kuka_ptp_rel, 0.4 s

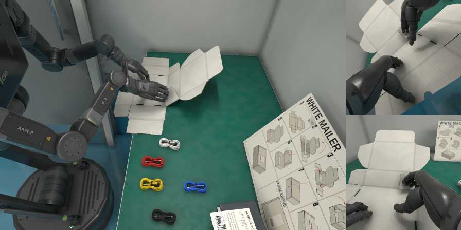R joints 43 0 -63 83 -9 -66 101, 547 133 848, 34 52 -79, 92 -36 15, 68, tips 15 5 124, 21 88 125, 4 88 125, -12 89 122, -28 91 109. L joints 8 27 -5 116 29 -73 2, 451 251 811, 9 -1 -100, -96 27 -9, 96, tips 15 12 123, 21 -106 124, 4 -107 125, -13 -107 122, -28 -104 102. Torso joints 291. Base. Camera 487 -681 1533, 12 69 -71, 99 -13 4

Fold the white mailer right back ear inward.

R: PTP_REL {A1 0.03, A2 0.00, A3 0.10, A4 -0.58, A5 0.03, A6 0.57, A7 -0.02}
R: SET_index({index_x 0.0, index_y 1.0, index_z 1.2})
L: GRIP(88.1)
L: SET_thumb({thumb_x 1.0, thumb_y -3.6, thumb_z 0.6})
